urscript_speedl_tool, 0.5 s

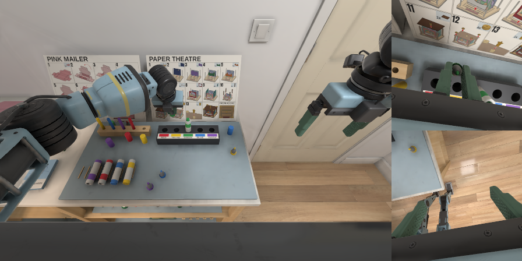R 313 299 250, 0 100 1, 100 0 0, 110. L -102 477 509, 0 94 35, 100 0 -1, 17. Base. Head 0 50. Camera 1395, 0 77 64, 100 0 0

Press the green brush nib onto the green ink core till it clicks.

speedl(in_tool([0.000, 0.000, 0.000, 0.00, 0.00, 0.00]), a=5) # right
rq_move(0) # right
speedl(in_tool([-0.060, 0.127, -0.098, 0.00, 0.00, 0.00]), a=5) # left
rq_move(255) # left
set_base([0.000, 0.000, 0.000])
set_head([0.00, 0.00])
